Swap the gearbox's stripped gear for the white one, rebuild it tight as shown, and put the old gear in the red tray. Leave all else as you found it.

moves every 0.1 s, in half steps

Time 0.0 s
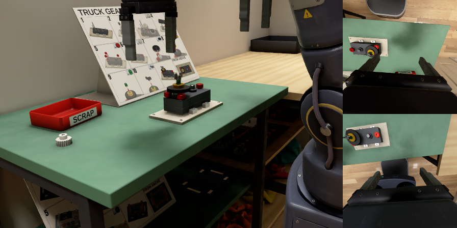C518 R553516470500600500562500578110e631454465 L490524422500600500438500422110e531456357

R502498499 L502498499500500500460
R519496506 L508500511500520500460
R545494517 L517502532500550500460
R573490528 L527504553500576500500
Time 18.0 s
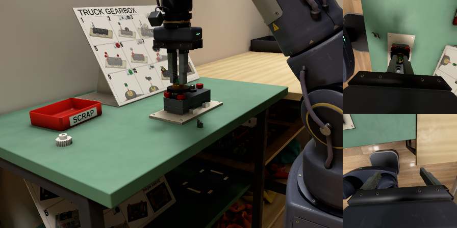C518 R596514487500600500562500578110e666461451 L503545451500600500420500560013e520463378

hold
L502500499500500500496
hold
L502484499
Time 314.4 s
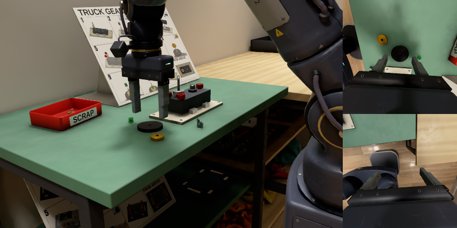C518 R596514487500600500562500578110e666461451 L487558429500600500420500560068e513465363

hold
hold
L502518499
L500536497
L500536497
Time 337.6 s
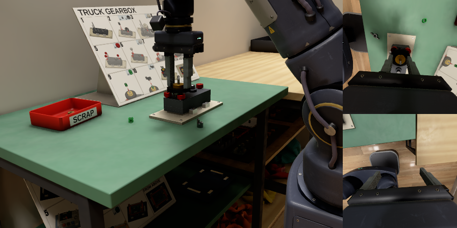C518 R596514487500600500562500578110e666461451 L504547451499600500420499560038e516465377

L500486500
L499458498
L495442496
L483456490
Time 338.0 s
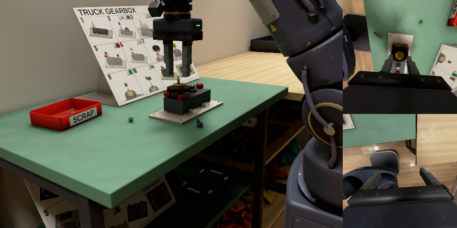C518 R596514487500600500562500578110e666461451 L503539451499600500420499560038e518463376

L464482485
L438510474
L423530467
L421542467
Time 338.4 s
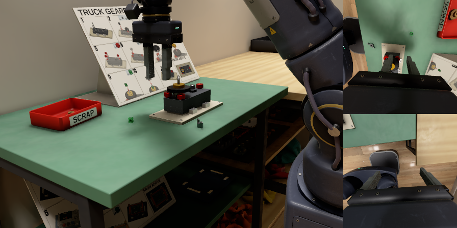C518 R596514487500600500562500578110e666461451 L489542446499600500420499560038e515465373

L425550469
L431558471
L445558476
L464548485
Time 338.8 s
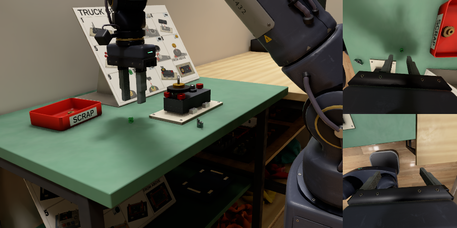C518 R596514487500600500562500578110e666461451 L476554440499600500420500560038e508470373

L483534490
L495518496
hold
hold
hold
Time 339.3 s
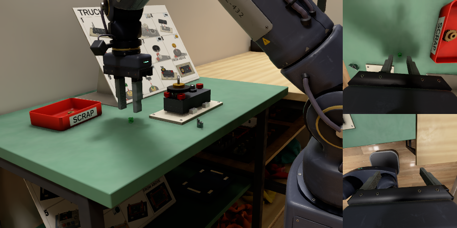C518 R596514487500600500562500578110e666461451 L474558440499600500420499560038e507471374

L502516499500500500490
L503534500502502499500
L502536499
L502524499500500500500
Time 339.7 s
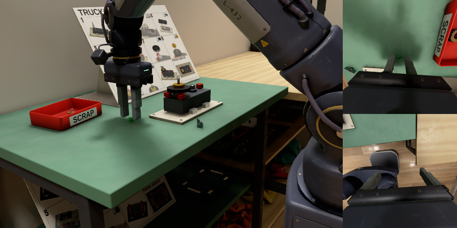C518 R596514487500600500562500578110e666461451 L474563440500600501420499560028e505473375

L502512499
hold
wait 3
L502500499500500500481
hold
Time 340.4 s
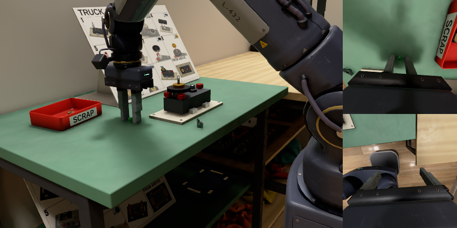C518 R596514487500600500562500578110e666461451 L475565440500600500420500560028e505473375

hold
hold
hold
hold
L500494497500500500496
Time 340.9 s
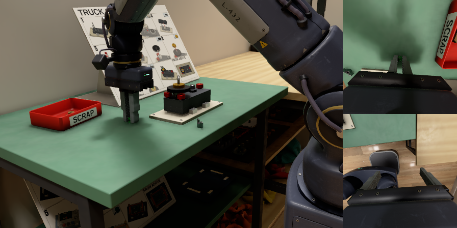C518 R596514487500600500562500578110e666461451 L475565440500600500420500560012e505473375

L500486497
L506464501
L514438505
L530420510
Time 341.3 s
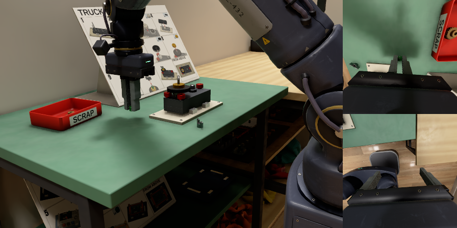C518 R596514487500600500562500578110e666461451 L476556441500600500420499560012e507471374

L546414515
L559420523
L569432526
L579446529
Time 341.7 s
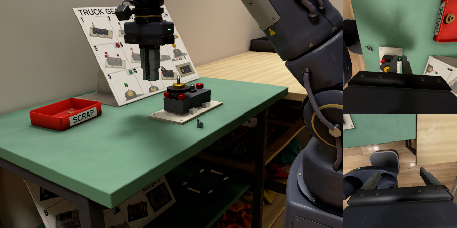C518 R596514487500600500562500578110e666461451 L489540446499600500420499560012e514465373

L583456531
L572476526
L554500519
L533516511
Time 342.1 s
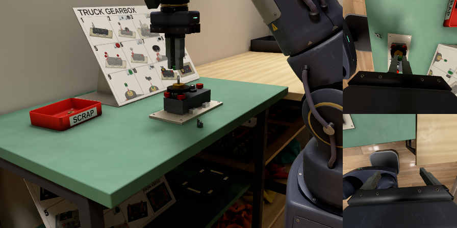C518 R596514487500600500562500578110e666460451 L503537451499600500420500560012e518463375

L515518504
L504510499
hold
L500500497
hold
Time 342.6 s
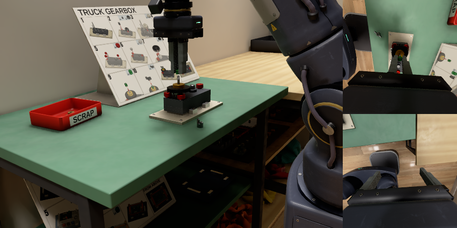C518 R596514487500600500562500578110e666461451 L504539451500600500420500560012e518463376

hold
L500502497
L500506497
L502508499
L502508499
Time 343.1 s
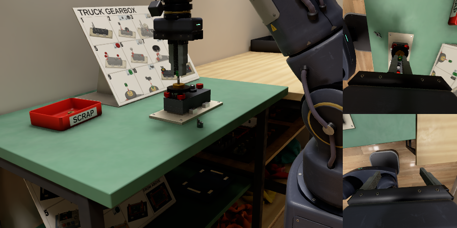C518 R596514487500600500562500578110e666461451 L504540451500600500420500560012e518463376

L500508500
L499510498
L500510497
L500510497
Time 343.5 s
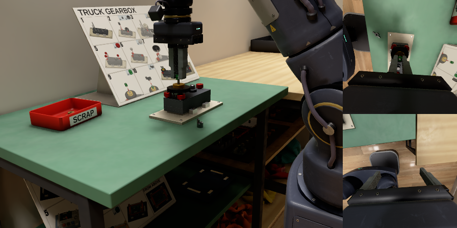C518 R596514487500600500562500578110e666461451 L504542451500600500420500560012e517464377

L502510499
L502510499
L502510499
L500508497
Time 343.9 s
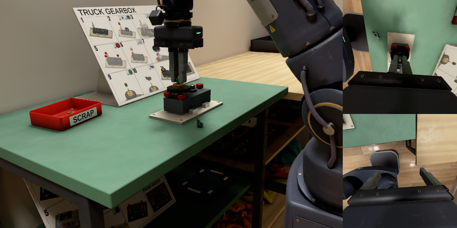C518 R596514487500600500562500578110e666461451 L504545452500600500420500560012e517464377

L500506497
hold
hold
L500498497
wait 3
L502498499500500500516
hold
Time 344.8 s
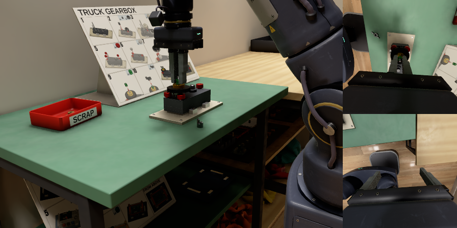C518 R596514487500600500562500578110e666461451 L504545451500600500420500560012e517464377

hold
hold
hold
hold
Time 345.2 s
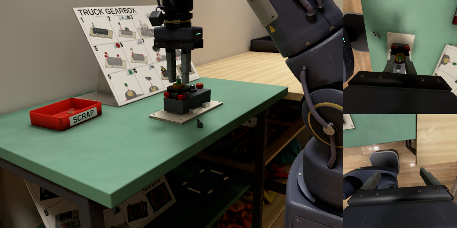C518 R596514487500600500562500578110e666461451 L504545451500600500420500560028e517464377

L500492497
L500474497
L502460496500496500500
L508460487500484500500
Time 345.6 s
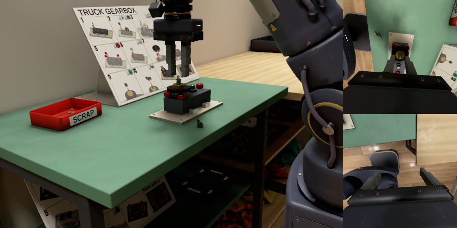C518 R596514487500600500562500578110e666461451 L504540451500600500419500558028e518463376

L514478472500468500500
L523504451500452500500
L530528436500440500500
L533544431500434500500
